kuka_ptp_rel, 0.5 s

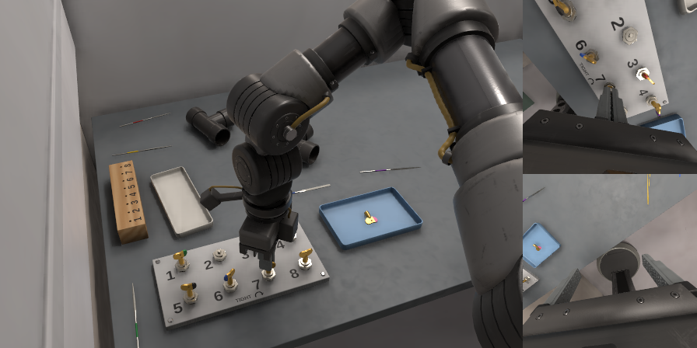R joints 142 -8 -132 103 -31 41 -157, 456 6 230, 0 0 -100, 0 -100 0, 110. L joints 109 3 114 126 59 1 -142, 344 492 54, 0 0 -100, 96 -28 0, 2. Torso joints 685. Camera -122 465 637, 76 6 -65, 6 -100 -1

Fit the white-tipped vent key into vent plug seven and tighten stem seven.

R: PTP_REL {A1 0.02, A2 0.04, A3 0.01, A4 0.07, A5 0.00, A6 -0.05, A7 0.01}
L: PTP_REL {A1 -0.47, A2 -0.42, A3 -0.52, A4 0.11, A5 0.67, A6 -0.23, A7 -11.37}
L: GRIP(0.3)
